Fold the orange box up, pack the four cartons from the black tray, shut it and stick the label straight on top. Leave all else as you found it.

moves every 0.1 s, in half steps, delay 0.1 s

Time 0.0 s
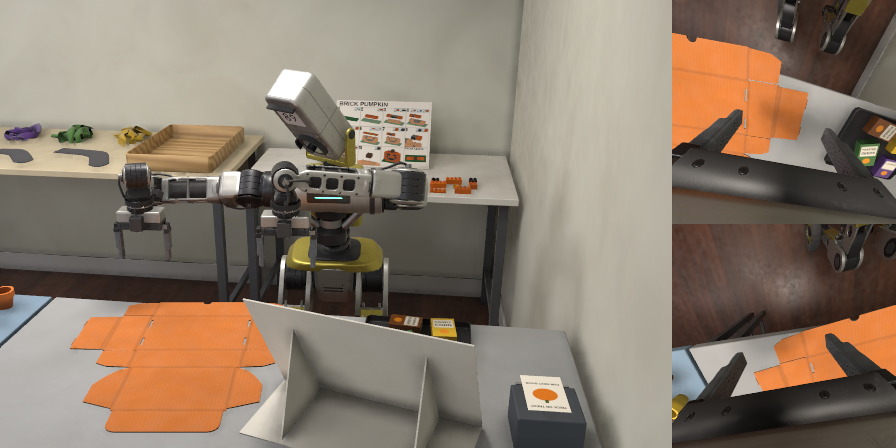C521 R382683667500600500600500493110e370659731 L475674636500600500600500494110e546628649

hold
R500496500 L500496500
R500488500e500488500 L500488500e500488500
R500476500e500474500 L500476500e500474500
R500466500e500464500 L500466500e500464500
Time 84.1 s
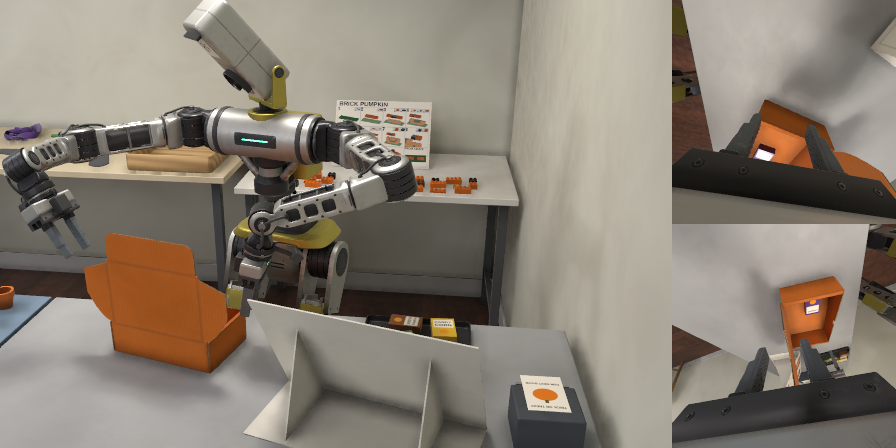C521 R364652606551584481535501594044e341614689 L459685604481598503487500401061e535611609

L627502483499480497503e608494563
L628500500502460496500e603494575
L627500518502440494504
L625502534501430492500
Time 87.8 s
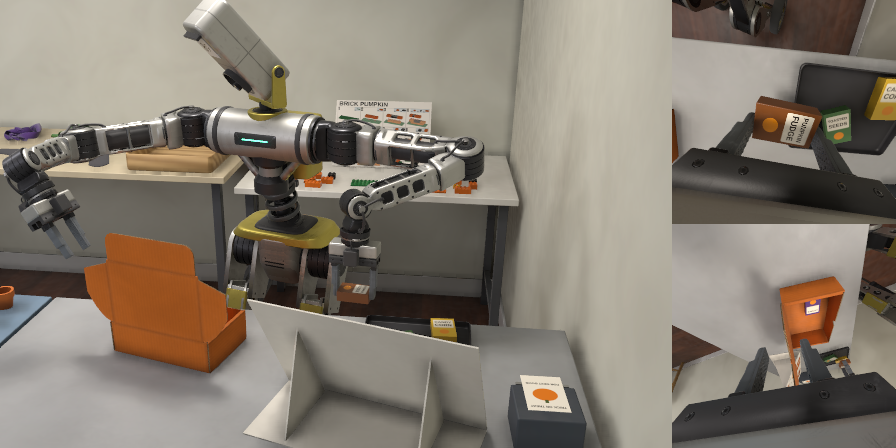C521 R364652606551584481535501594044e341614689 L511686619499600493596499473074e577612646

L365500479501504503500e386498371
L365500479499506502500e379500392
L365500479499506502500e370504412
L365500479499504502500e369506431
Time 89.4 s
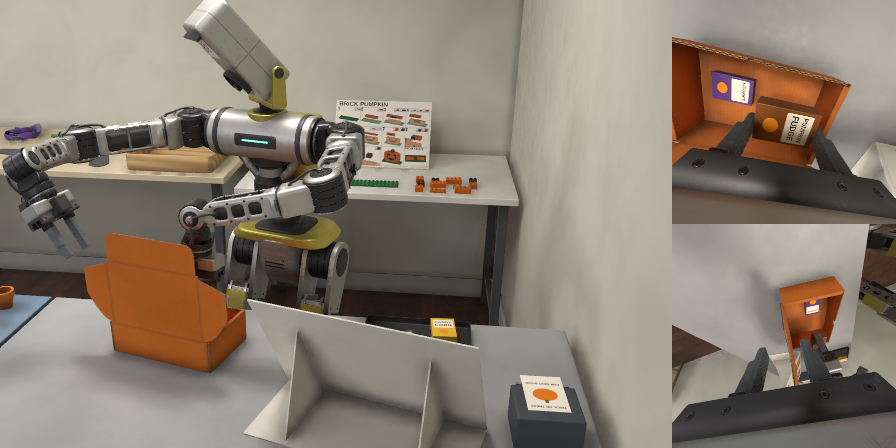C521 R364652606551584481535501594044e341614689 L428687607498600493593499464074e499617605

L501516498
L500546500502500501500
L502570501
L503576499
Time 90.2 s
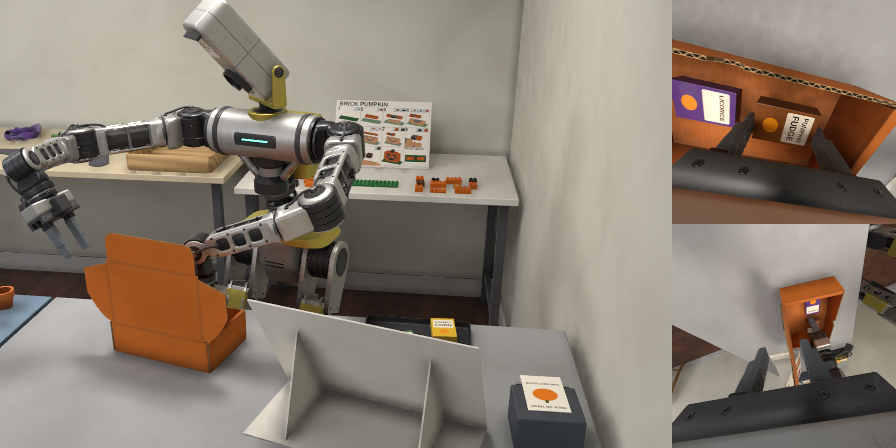C521 R364652606551584481535501594044e341614689 L428708607498600494593500464074e497627608

L500508500500500500510
L500502500500500500509
hold
L500500500
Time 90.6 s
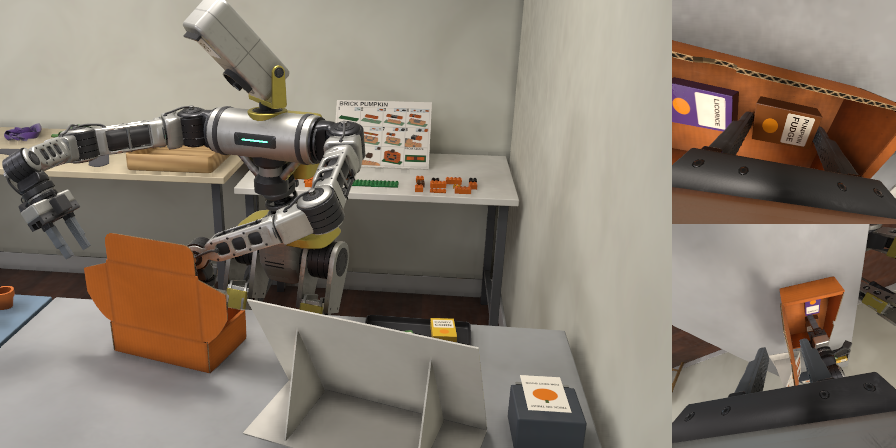C521 R364653606551584481535501594044e341614689 L428709607498600494593500464083e496628608

L500478500
L500438500
L507402499
L522384501e537434485
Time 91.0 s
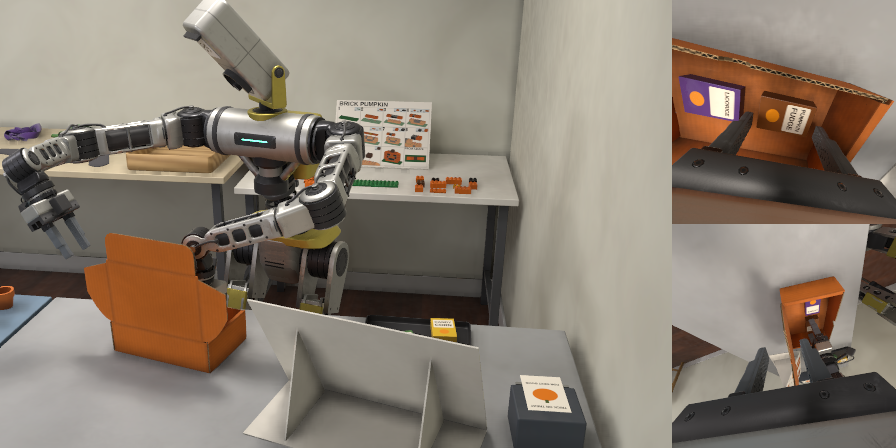C521 R364652606551584481535501594044e341614689 L428700607498600494593500464083e497625607

L551400498498480499500e558438488
L589436495494448499500e581456493
L616470493490428498503
L631490493491424496500
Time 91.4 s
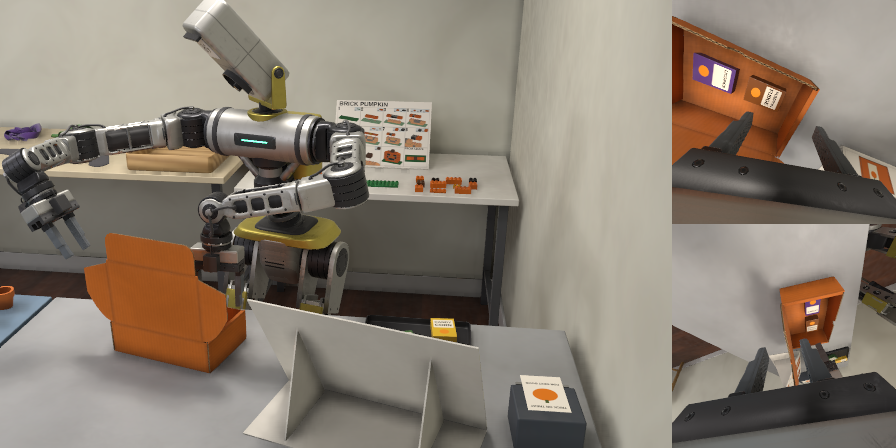C521 R364653606551584481535501594044e341614689 L442682606499599490599499488083e510613604

L636498493491426496500
L638502494489426495500
L637504495489426495504e608496537
L636504497491428496500e606492547
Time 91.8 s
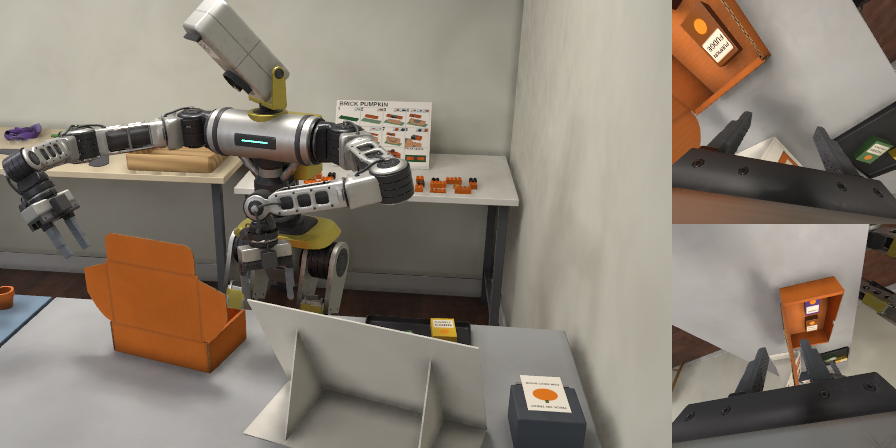C521 R364652606551584481535501594044e341614689 L471682604509598484591498542090e534612608

L636500497492428494500
L638500498496428489500
L639502501497428488505
L637502500497428488500
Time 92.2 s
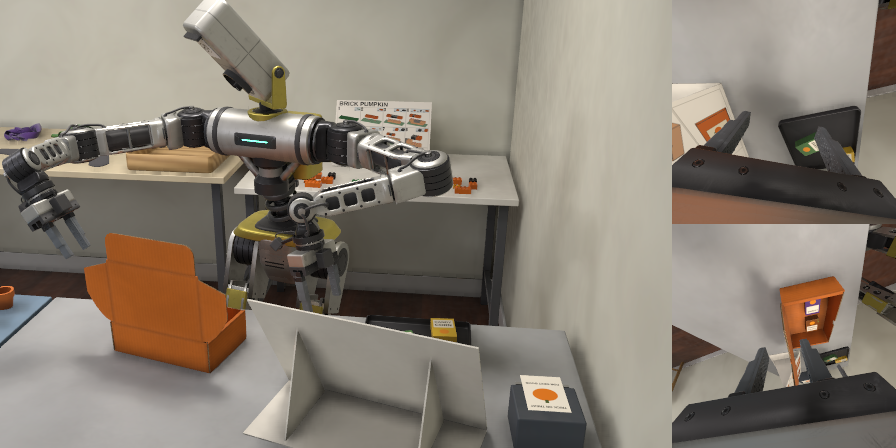C521 R364652606551584481535501594044e341614689 L501682603522597487556498583095e556612620

L637502500497428488500
L637500500498426488500
L626512501498430488504
L608536503498438488500
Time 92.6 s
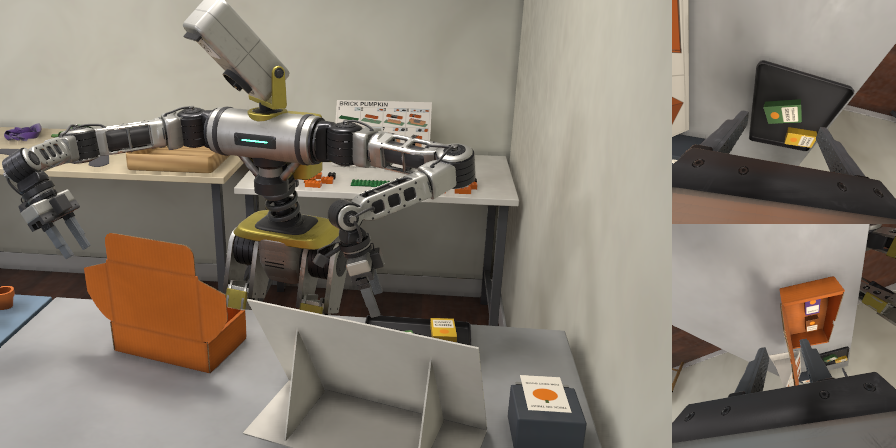C521 R364652606551584481535501594044e341614689 L531682603533594501503498600099e571612637

L578558501497456492500
L541568500
L514556502
L502528501500500500500
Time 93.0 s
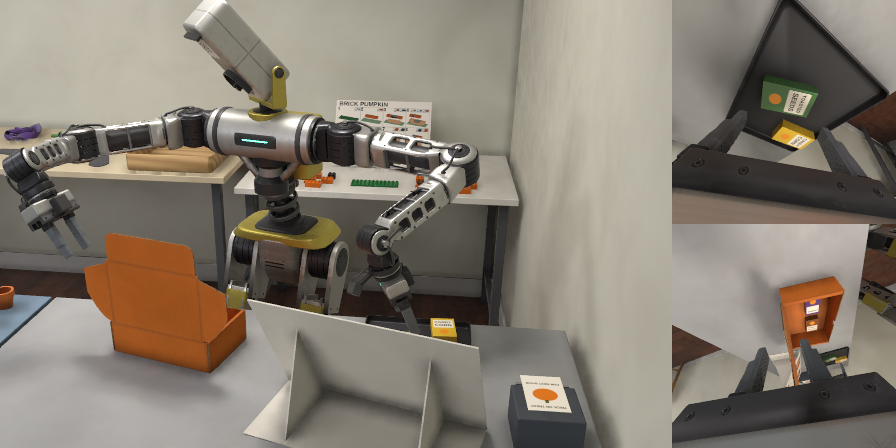C521 R364652606551584481535501594044e341614689 L545695604536593509477500597099e575613642

L498506499500500500503
hold
hold
hold
hold
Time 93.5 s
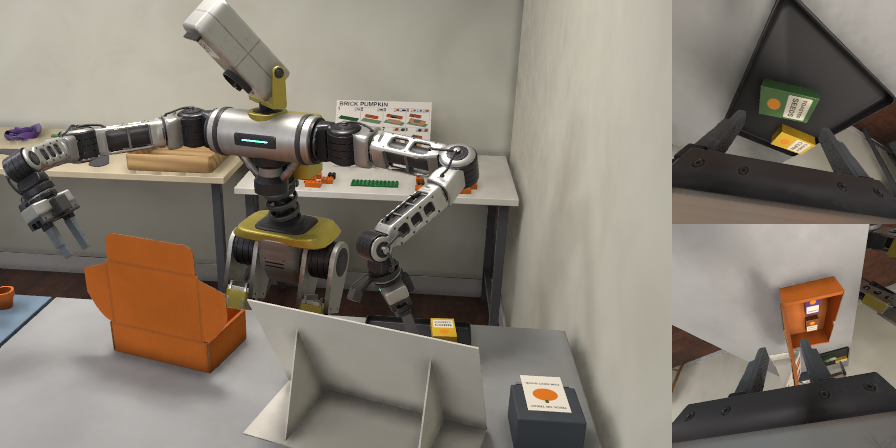C521 R364652606551584481535501594044e341614689 L545696604536593509477500597102e574614641

L500524500
L500548500e488502477
L500552500
L501542498
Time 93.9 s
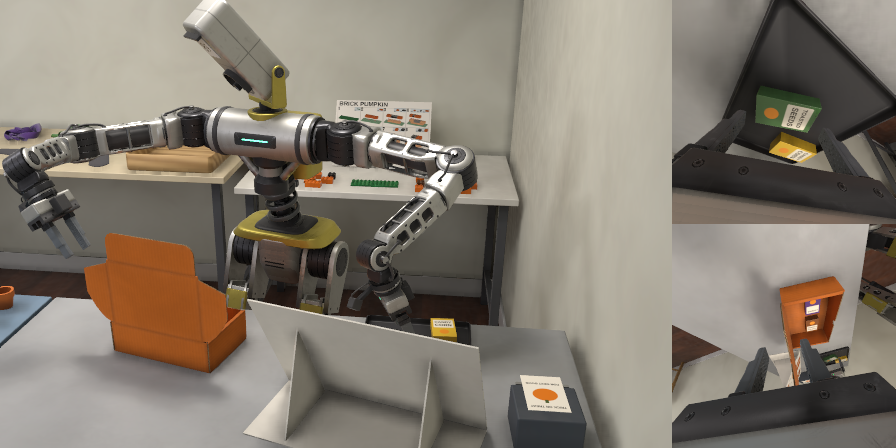C521 R364652606551584480535501594044e341614689 L545704603536593509477500597102e572615637

L501530503
L500516500498500499460
L498506499500500500460
L500500500500500500460
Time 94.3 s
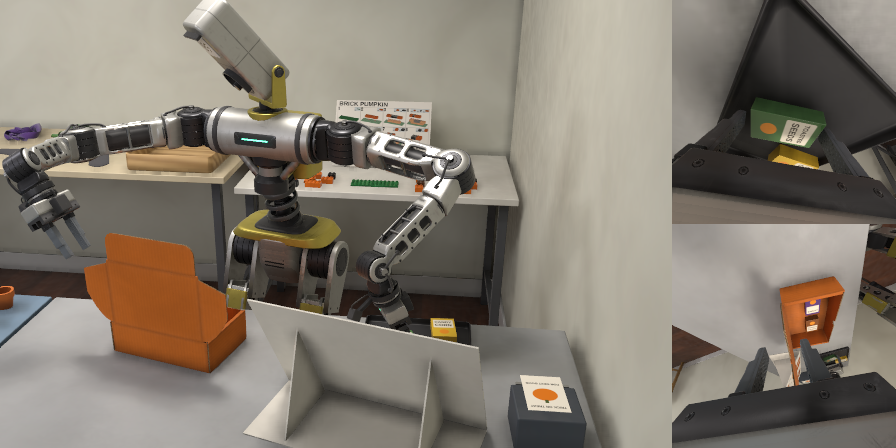C521 R364652606551584481535501594044e341614689 L545709604537593509477500597084e570616636

L500500500500500500490
L500492500500500500490
L498458499500500500490
L494420499
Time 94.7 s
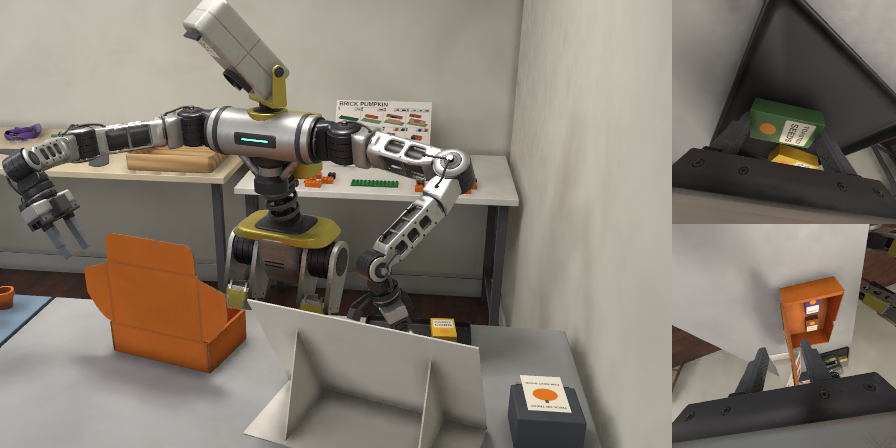C521 R364653606551584481535501594044e341614689 L545707604537593509477500597083e571616636

L471402501500510500500
L442404499500524500500
L408438497501540498500
L382474495501554498500
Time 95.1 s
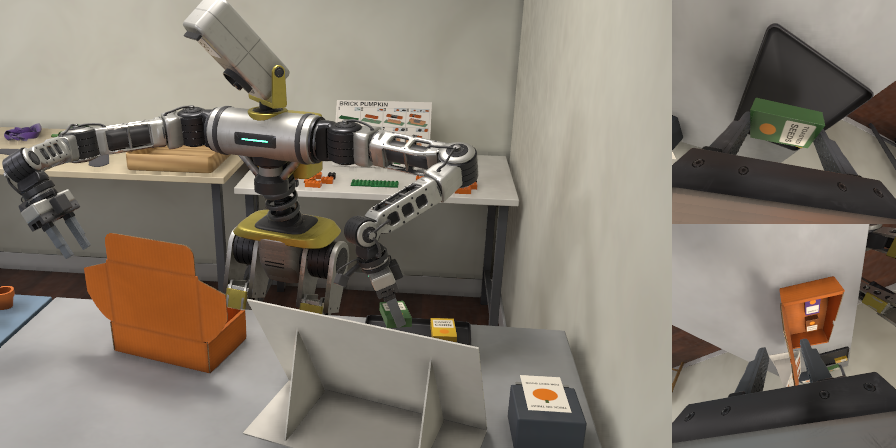C521 R364652606551584481535501594044e341614689 L536687603537593503489501599083e573613640

L370494494501560498500e427498410
L367498495502558501500
L366498497502556501500
L366502499501558503500
